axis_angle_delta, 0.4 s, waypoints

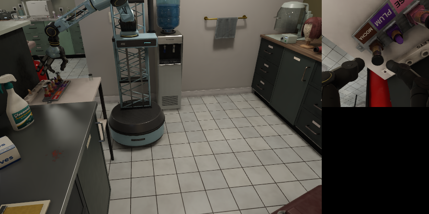R 487 -514 975, -12 -18 -98, 70 -71 4, 41, tips 0 -33 175, 30 121 160, 0 31 178, -30 120 161. Base. Camera 2019 52 1486, -86 9 -50, 12 99 -2

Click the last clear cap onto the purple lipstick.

position: -1.2 8.4 0.4; rotation: -0.69 -0.64 -0.34 0.3; gripper: 3.4; thumb: 0.0 0.4 -0.1; index: 0.0 0.3 -0.3; middle: 0.0 -0.6 -0.1; ring: 0.0 0.5 -0.4
base: 0.0 0.0 0.0
